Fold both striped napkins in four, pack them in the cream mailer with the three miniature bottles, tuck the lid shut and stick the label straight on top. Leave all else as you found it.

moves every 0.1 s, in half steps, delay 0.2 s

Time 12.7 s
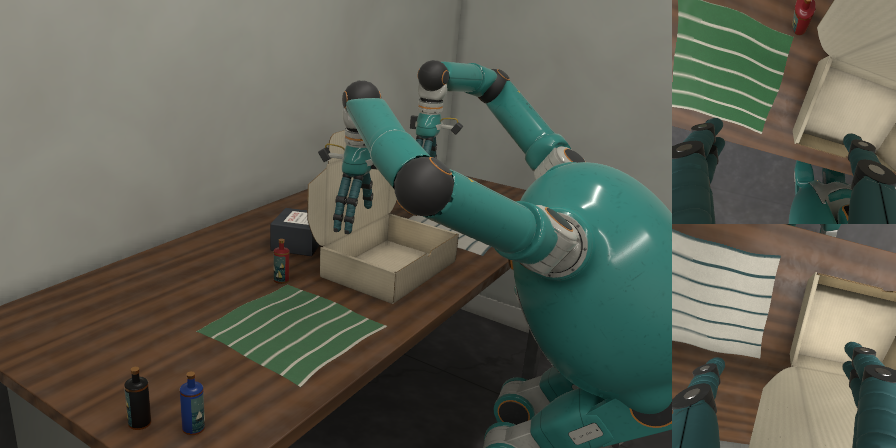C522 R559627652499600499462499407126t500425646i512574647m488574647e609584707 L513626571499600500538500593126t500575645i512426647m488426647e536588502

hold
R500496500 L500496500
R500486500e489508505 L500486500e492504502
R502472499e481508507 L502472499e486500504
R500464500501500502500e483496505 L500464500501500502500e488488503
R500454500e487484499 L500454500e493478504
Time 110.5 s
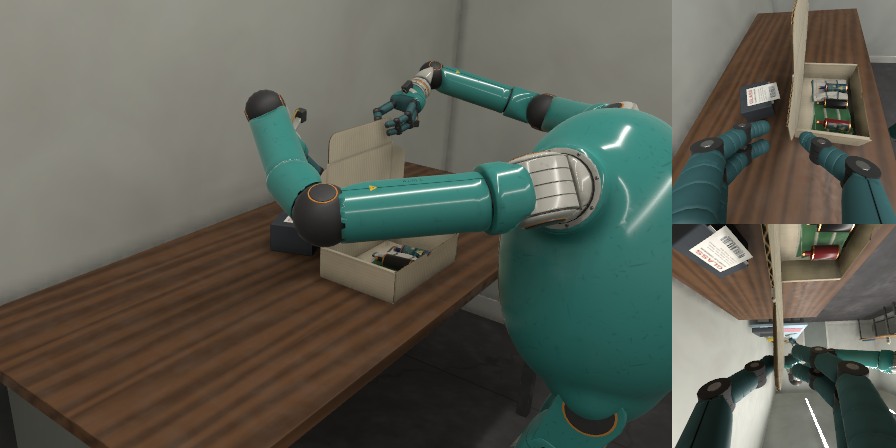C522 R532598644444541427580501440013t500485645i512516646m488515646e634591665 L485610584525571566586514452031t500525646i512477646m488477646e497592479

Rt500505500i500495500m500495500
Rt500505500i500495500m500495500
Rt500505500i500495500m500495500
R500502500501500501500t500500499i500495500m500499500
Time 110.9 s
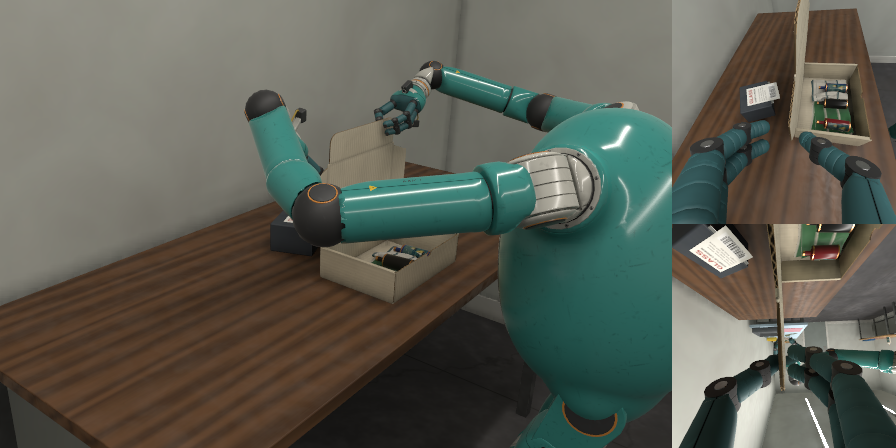C522 R532598645444541428580501440003t500490646i512511647m488510647e634591665 L485610584525571566586514452031t500525646i512477646m488477646e497592479

R503502497508500509500t500503498i500498499m500497498
R507502493515500519500t500509496i500495497m500493497
R515504486524500532500t500515493i500491495m500490495
R520508484534500545500t500516493i500489495m500490496
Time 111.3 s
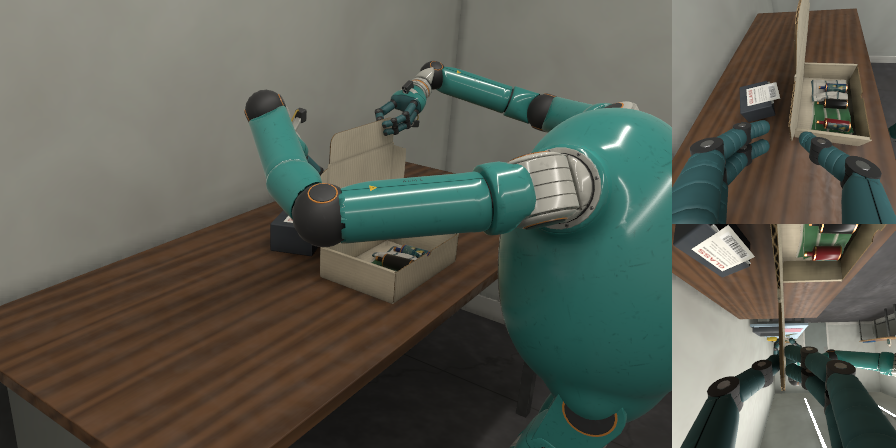C522 R532598644442541429579508440000t500491646i512508647m488507646e637592665 L485610584525571566586514452031t500525646i512477646m488477646e497592479

R523512484539498551500i500488495
R523518484540498553500m500492497
R519524485542500554500t500515492i500487494m500494497
R518530487542500554500t500516492i500486494m500495498
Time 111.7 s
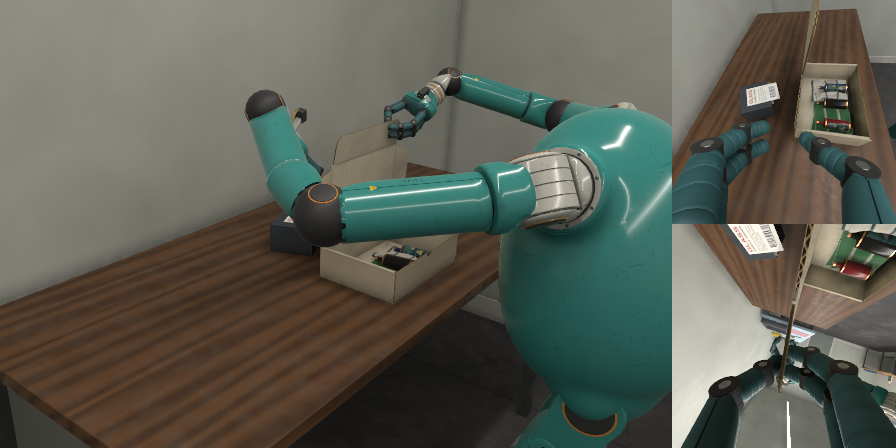C522 R536599641429536439570548447000t500492646i512510647m488504645e651597665 L485610584525570566586514452031t500525646i512477646m488477646e497592479

R513536488542500554500
R510540490542500554500m500499500
R507544493543498553500
R503542494543498553500i500489496m500498499
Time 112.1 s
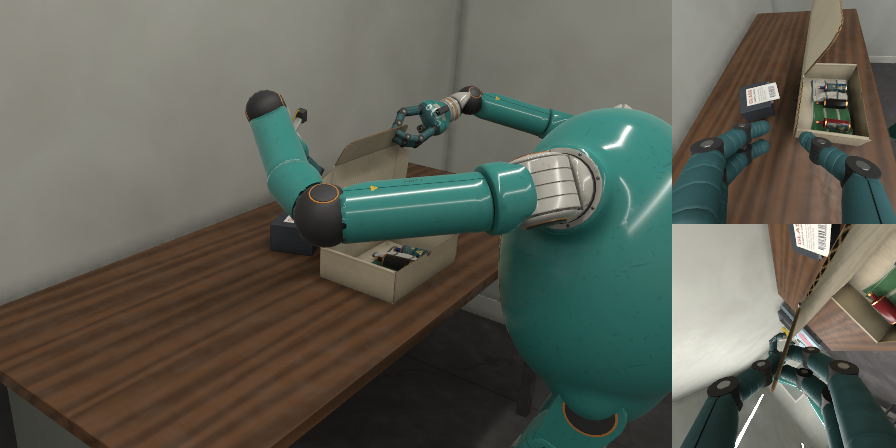C522 R540602638417520448541586468000t500490646i512508646m488503645e662610660 L485610584525571566586514452031t500525646i512477646m488477646e497592479

R502538496542500554500
R499536499540500555500i500490496m500495498
R496536501543500555500
R493536504542500554500
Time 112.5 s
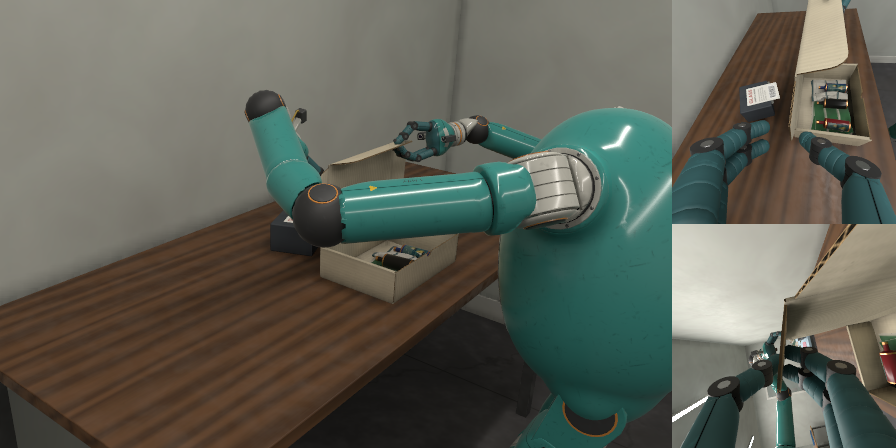C522 R541609637413501451502600499000t500491646i512507646m488505646e662633649 L485610584525571566586514452031t500525646i512477646m488477646e497592479

R490534507539500551500
R488528505534500545500
R490520504524500532500
R493514504515500519500
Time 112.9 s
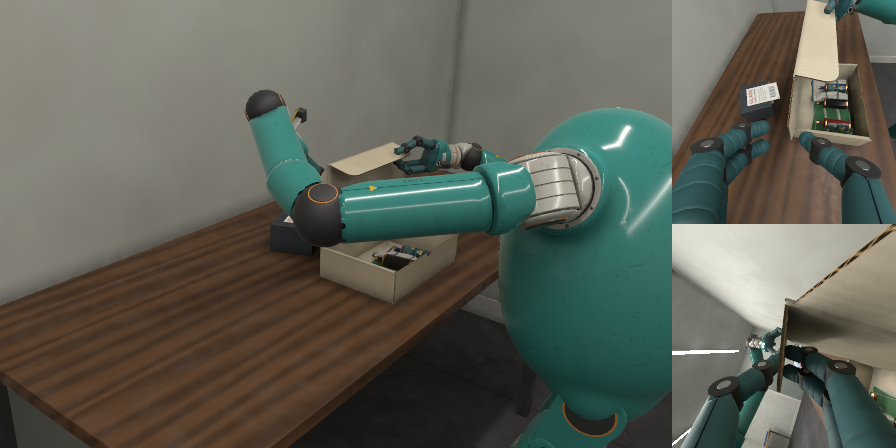C522 R540615638416481449463589528000t500491646i512507646m488505646e652649635 L485610584525571566586514452031t500525646i512477646m488477646e497592479

R496510501507500510500
R497506500503500503500t500513494i500492496m500497499
Rt500504499i500497499m500499500
Rt500499500i500501500m500501500
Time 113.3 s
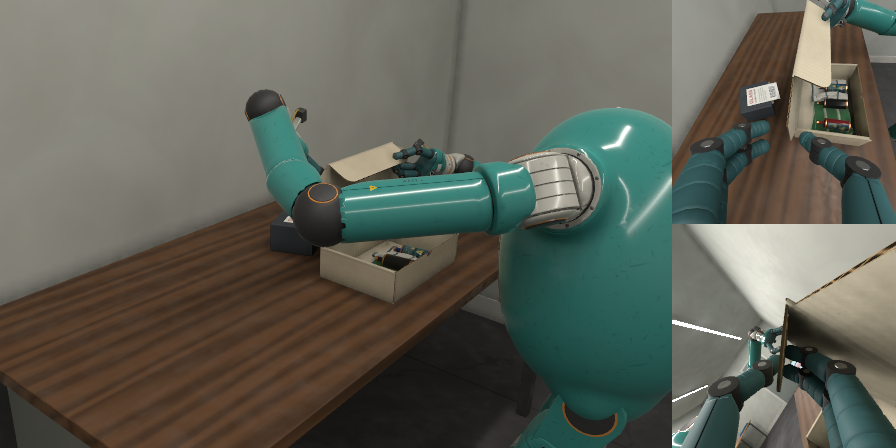C522 R540617639419475447452580536000t500491646i512508647m488505646e649651633 L485610584525571566586514452031t500525646i512477646m488477646e497592479

Rt500498500i500502500m500502500
Rt500498499i500503500m500504500
Rt500498499i500505500m500505500
Rt500491498i500512500m500513500
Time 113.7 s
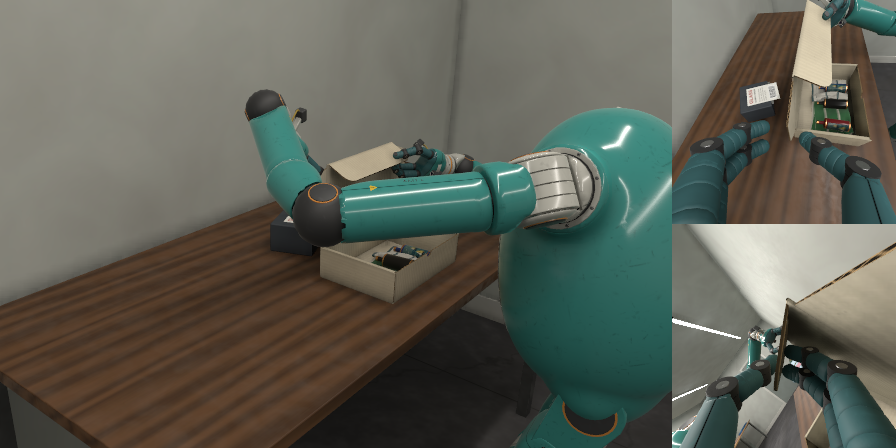C522 R540617639419476447452580537004t500486647i512509647m488506646e649650633 L485610584525571566586514452031t500525646i512477646m488477646e497592479

Rt500487498i500513500m500515501
Rt500489498
Rt500494498m500507500
Rm500503500
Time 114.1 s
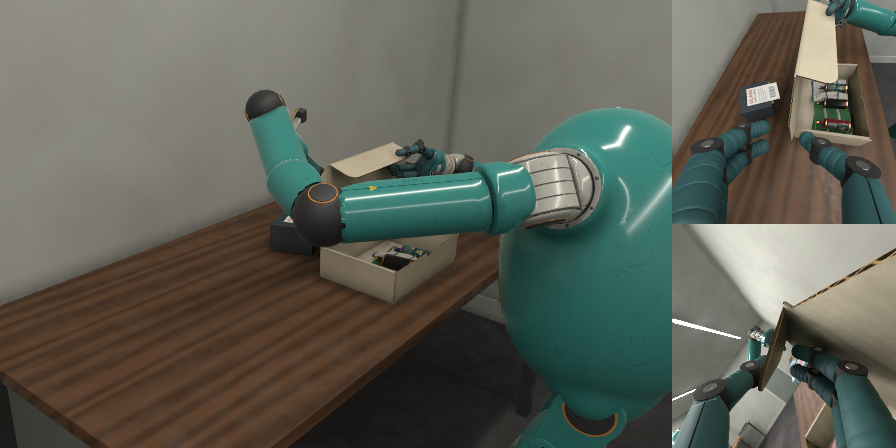C522 R539617639419476447452580537030t500473646i512521647m488519646e649650633 L485610584525571566586514452031t500525646i512477646m488477646e497592479

Rt500503499i500498499m500496499
Rt500510499i500494499m500492499
Rt500516497i500490497m500488497
R501504501t500516496i500490497m500490497
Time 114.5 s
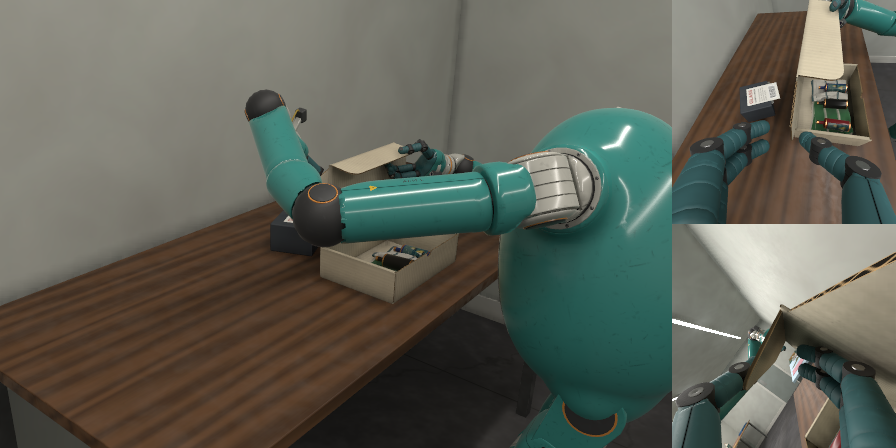C522 R539617639419476447452580536035t500469644i512521646m488521646e649650633 L485610584525571566586514452031t500525646i512477646m488477646e497592479

R511506509t500501501i500508501m500508501
R523510519i500511503
R541516530t500497502
R555518539503500500500
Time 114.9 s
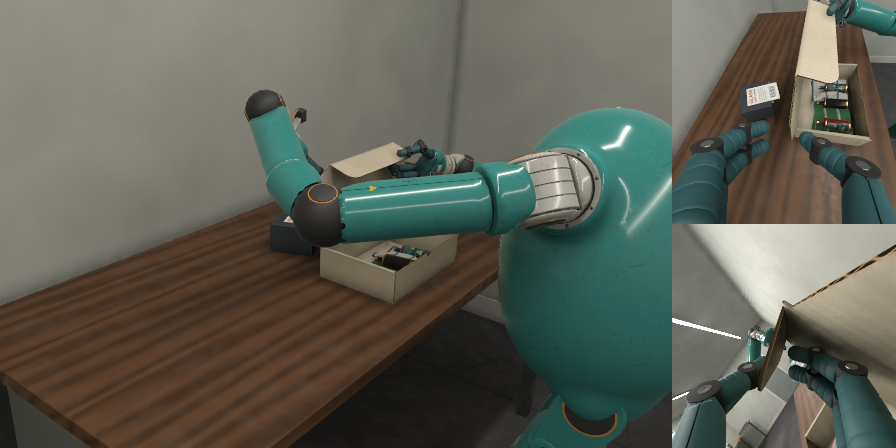C522 R541618640419476447452580536024t500475645i512517645m488517645e651650633 L485610584525571566586514452031t500525646i512477646m488477646e497592479

R560510545511496500500t500503500
R559500549524494500500
R550482552541490500500t500503500
R540466550557486499500t500501500
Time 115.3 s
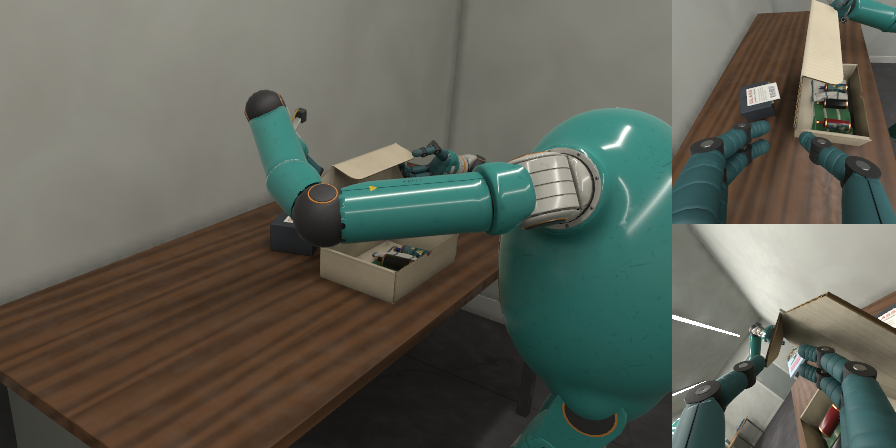C522 R553620648420479444452577541033t500473646i512524647m488523646e658647636 L485610584525571566586514452031t500525646i512477646m488477646e497592479

R532458547565484497500
R528458545568484497500t500500499
R512466543571484497500
R494478535570484496500
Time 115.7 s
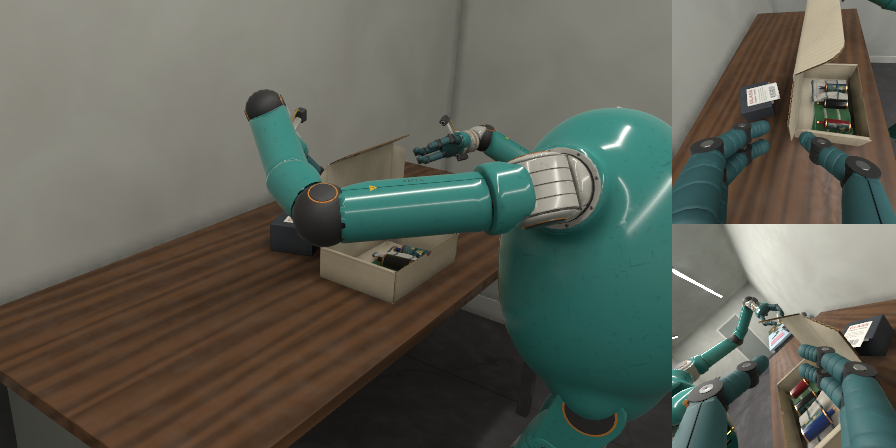C522 R562613659426508433447554565032t500475646i512524647m488524646e657630652 L485610584525571566586514452031t500525646i512477646m488477646e497592479

R476486530570482496500
R463494528568482494500
R461496525567484493500
R465498521561486495500
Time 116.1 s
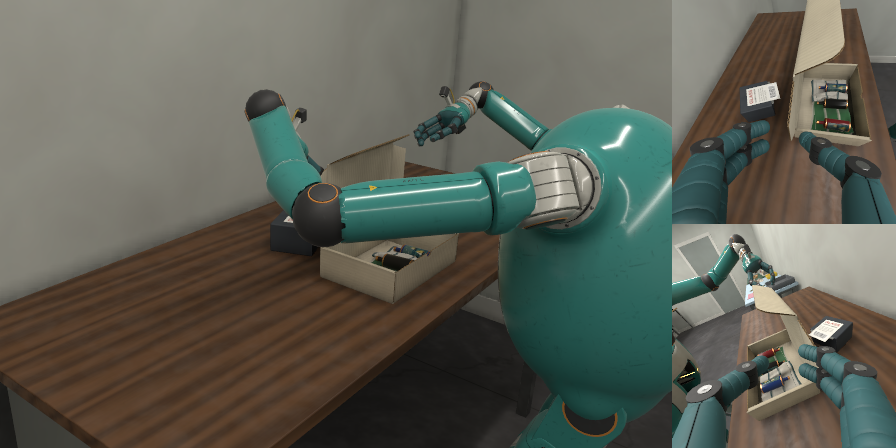C522 R559610666436545438438516577031t500475645i512524647m488524646e648613661 L485610584525571566586514452031t500525646i512477646m488477646e497592479

R474498516547490498500
R483498511531494498500
R491498505516496499500
R497500503
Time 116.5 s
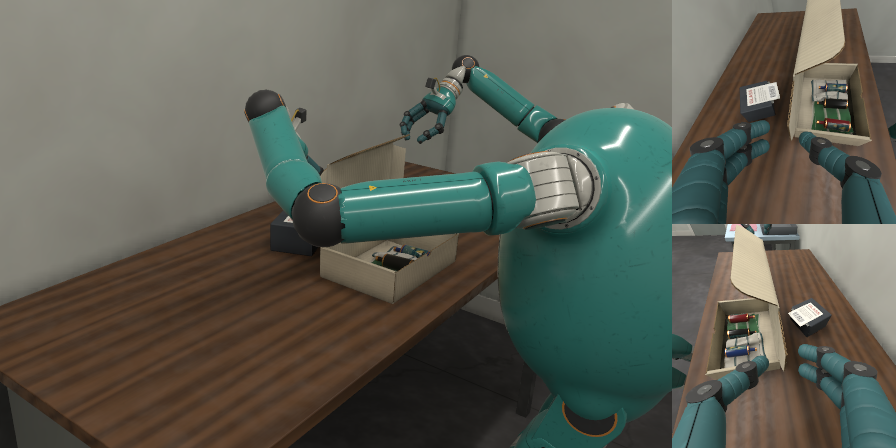C522 R553610671443569455431488571032t500475645i512524647m488524646e642605663 L485610584525571566586514452031t500525646i512477646m488477646e497592479

hold
hold
R497506494500502500500 L506504503
R495514488t500503500i500497500m500497500 L512512510
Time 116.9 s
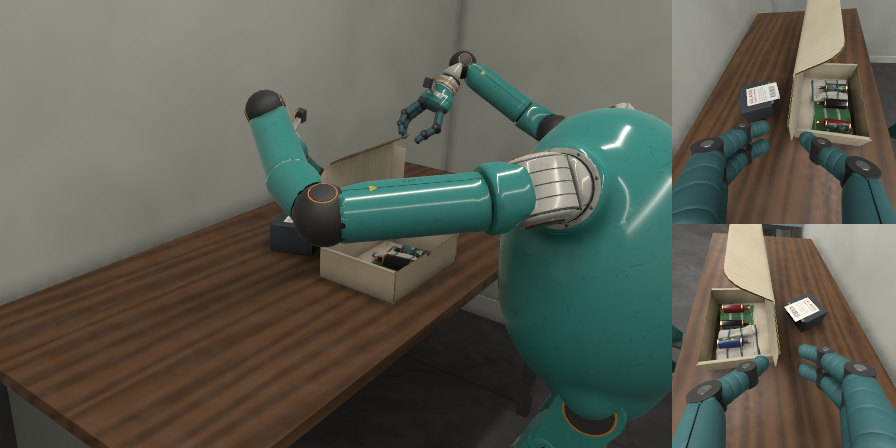C522 R552610672443571458430485570032t500475645i512524647m488524646e642604663 L485610584525571566586514452031t500525646i512477646m488477646e497592479

R489526480499502499500i500497499m500499500 L520522519500502500500
R484534474i500498500m500498500 L526532525t500497500i500502500m500503500
R479538471t500502500i500498500 L527538529t500497499m500502500
R479538471t500501500i500499500 L524538529t500498500
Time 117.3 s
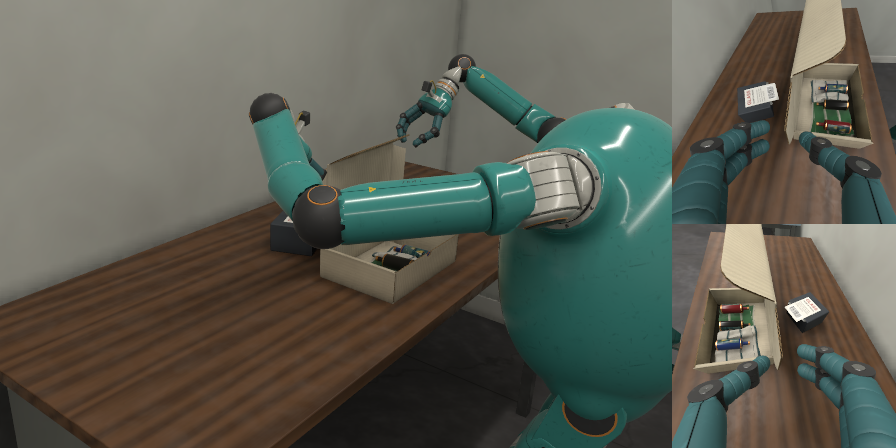C522 R550614668443571458430486571027t500477645i512521646m488522646e642608662 L488613587526571566586514451031t500525646i512477646m488477646e497595481

R484530477t500503499i500498499m500499500 L519532523t500497499i500501500m500501500
R489518485t500503500i500496500m500497500 L514522515t500498500i500502500m500502500
R496508493t500504500m500496500 L507508507t500496500i500504500m500504500
R500504497t500503501i500496501
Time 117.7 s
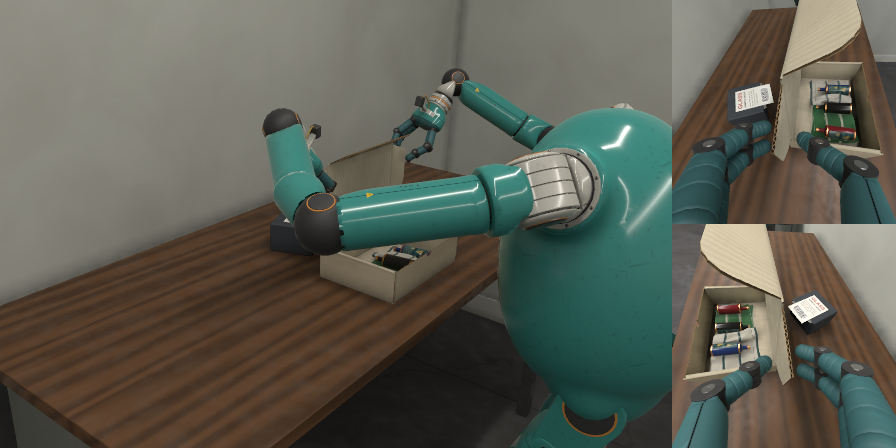C522 R546621663443571458431486571024t500479645i512520646m488521646e642612661 L493621593526571566586514451026t500522645i512479646m488479646e498598484

Rt500504500i500496500m500496500 Lt500496500i500504500m500504500
Rt500504500i500495500m500496500 Lt500496500i500504500m500504500
Rt500505500i500495500m500496501 Lt500496500i500504500m500504500
Rt500504500i500495500m500496500 Lt500496500i500504500m500504500
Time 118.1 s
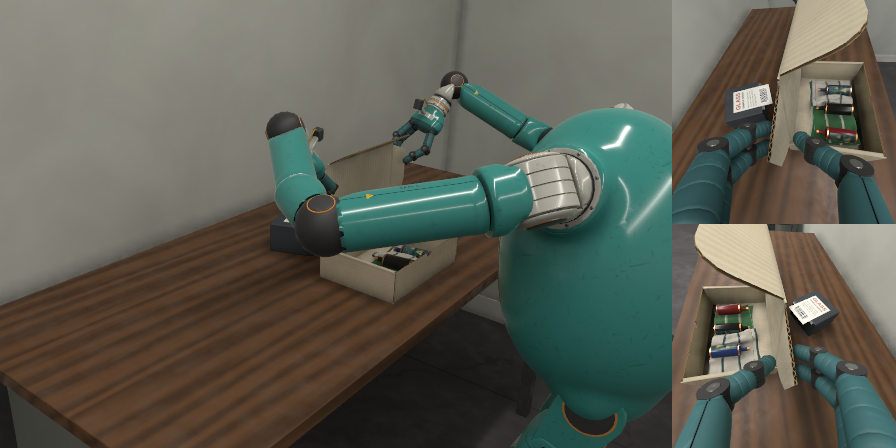C522 R546622662443571458431486571015t500484645i512515647m488517646e642612661 L493621593526571566586514451017t500517645i512483646m488483646e498599484

Rt500504500i500495500m500495500 Lt500496500i500504500m500504500
Rt500505500i500495500m500495500 Lt500496500i500504500m500504500
Ri500494500m500495500 Lt500496500i500504500m500504500
Rt500504500m500495500 Lt500496500i500504500m500504500
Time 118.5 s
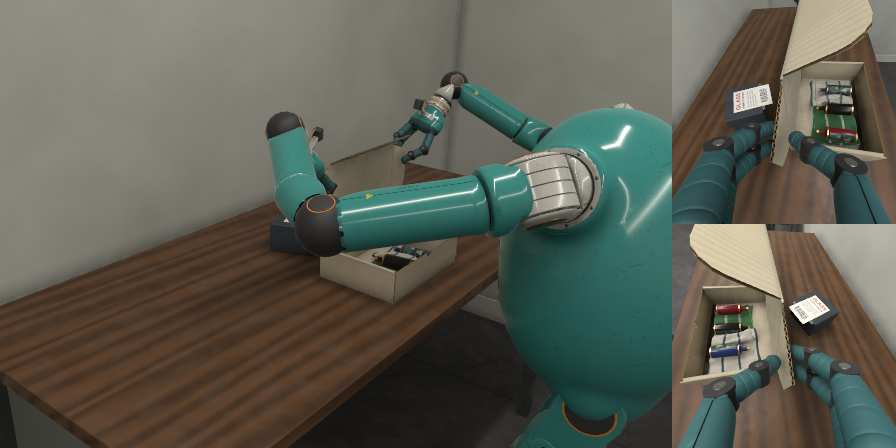C522 R546622662443571458431486571004t500489645i512510647m488511646e642612661 L493621593526570566586514451008t500512645i512487646m488487646e498599484

Rt500499500i500499499m500495500 L500502500t500496500i500505500m500505500
Rt500503498i500497498m500499499 Lt500496500i500502500m500505500
Rt500507497i500494498m500497498 Lt500499499m500501499
Rt500511495i500492497m500495497 Lt500496498i500503498m500503498
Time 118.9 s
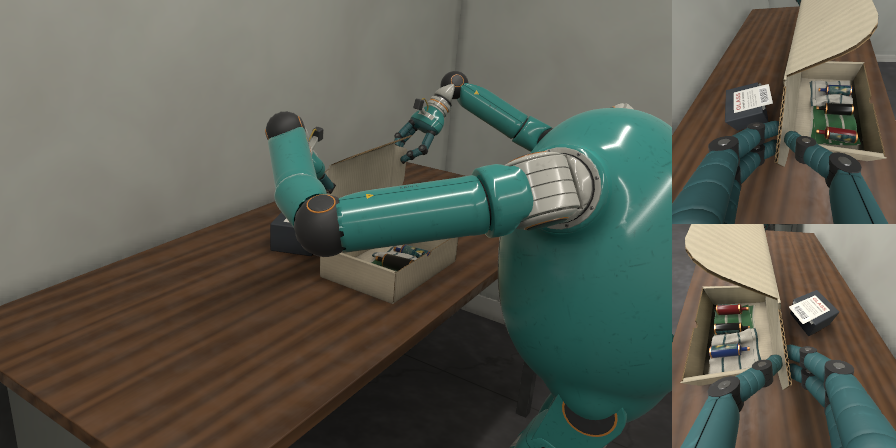C522 R546622662443571458431486571000t500490646i512507647m488508647e642612661 L493621593526570566586514451000t500508646i512491647m488491647e498599484

Rt500510496 Lt500493496i500506497m500505497
R500500500500502500500t500509496 L500500500500498500500m500506497
R502500496499508499500 L503500497499492499500t500493497i500506498
R505500493496518498500 L509500495499482496500m500506498
R509500486492534497500 L516502494498466491500
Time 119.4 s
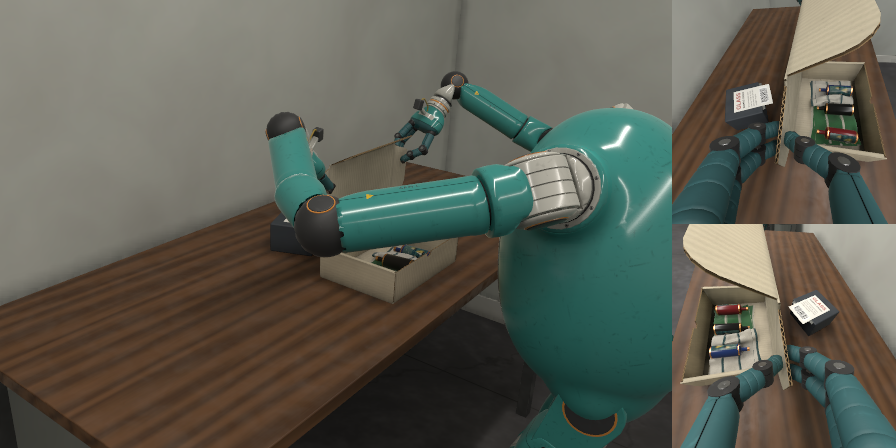C522 R546622662442571459432487572000t500492645i512507647m488508646e643612661 L494621593525571566587514453000t500507644i512492646m488491646e498598484

R514500479490546495500 L522502491498454489500
R514500474487552495500m500492497 L529502493498448489500
R511500471487556495500e541512492 L531502496499444487500i500504498m500509496
R506500468486556497500t500507497i500495498m500489496 L531502501501442486500
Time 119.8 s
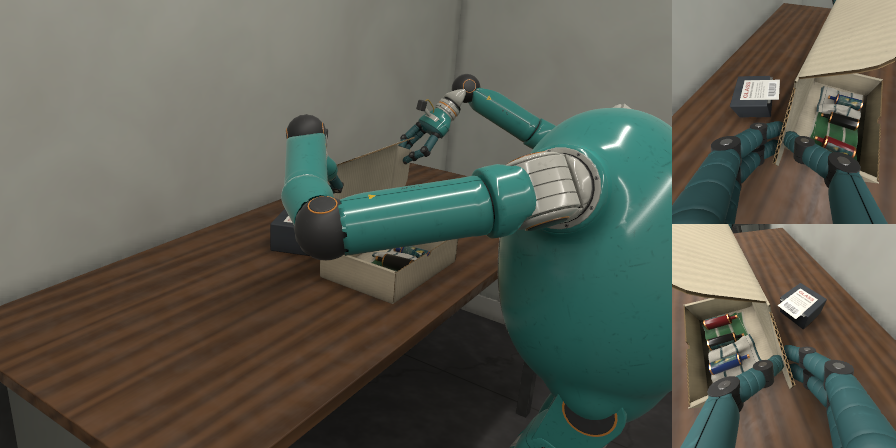C522 R549622659434571475459494591000t500493645i512506647m488511647e653614660 L497622591507571570598506483000t500507644i512493646m488489647e498596477

R500500465486556499500 L534500507501442486500
R497500465484556501500 L535500511503442486500
R494500464484556501500i500493497m500488495 L533500515503444486500
R490500466484558501500e463520496 L530500518505444487500
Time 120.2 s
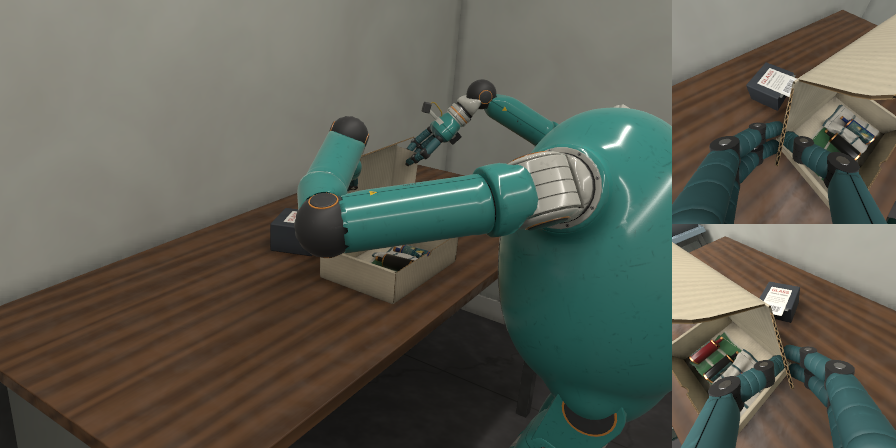C522 R550622654429571498501504600000t500493645i512507647m488510647e657616659 L503622591483571569596496527000t500506644i512491646m488489646e498596479

R487500468484558504500 L526502519508442488500
R484498471486556505500 L523502522508442488500
R481498474487556504500i500491497m500491497 L522500524506444489500
R478498476488554505500 L519500526507446490500
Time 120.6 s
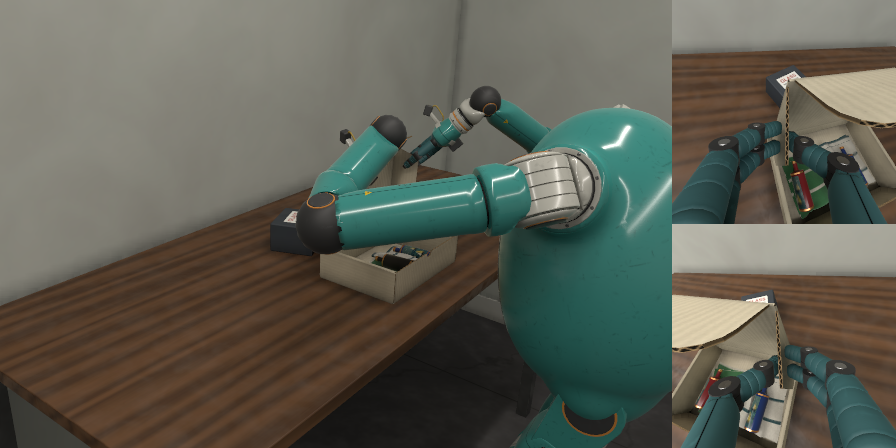C522 R548622648432571521543515589000t500492645i512508647m488509646e648620658 L507621594462570560575485565000t500507644i512491646m488490646e498601494

R478498479488550505500e428492496 L516500526507450490500e517504583
R484500482491538505500e450474505 L512502519506462492500e512484560
R488500490494524503500e469474507 L509502513504476496500e504474537
R493500493496512501500e481484504 L507500507501488499500e502482520
